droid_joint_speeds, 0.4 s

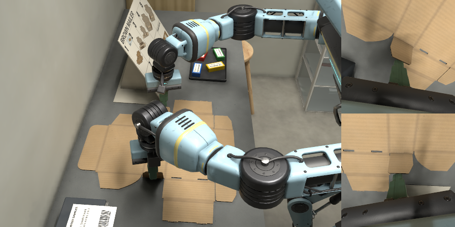R joints 111 19 -87 61 82 -90 -63, 634 -161 72, 0 -5 -100, 97 26 -2, 0. L joints 111 18 -88 59 84 -88 -34, 637 149 71, 0 3 -100, -97 -25 0, 0. Torso joints 399. Base. Camera 544 815 901, 5 -74 -67, -100 -7 1

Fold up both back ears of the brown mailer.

[-0.01, -0.25, 0.02, -0.16, -0.03, -0.02, 0.08, 1.00, -0.01, -0.24, 0.03, -0.15, -0.03, -0.02, 0.09, 1.00, 0.000, 0.000, 0.000, 0.000]
